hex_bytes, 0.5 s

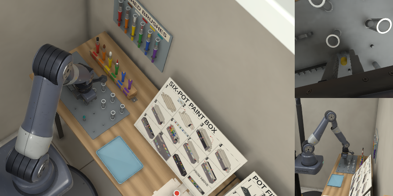R -102 1479 716, 0 100 0, 64 0 -77, 26. Base. Camera 1509, 10 89 45, 99 -11 0

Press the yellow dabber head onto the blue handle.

80A7FE834800800800FF3800800800
